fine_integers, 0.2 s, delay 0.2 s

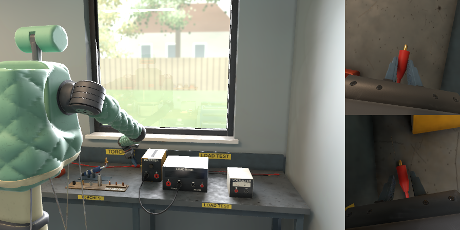R 960 -30 30, 14 -44 -89, -96 -30 -1, 35. L 762 617 70, -9 44 -89, 98 19 0, 21. Base. Camera -908 -941 762, 94 30 -16, 31 -95 0
95981,-3034,3009,22629,-16722,5586,3509,76197,61666,7015,-17473,-21215,-4123,2116,0,0,0

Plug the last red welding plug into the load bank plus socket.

95977,-3072,1863,22656,-16705,5409,3509,76173,61634,7085,-17474,-21209,-4132,0,1,1,2
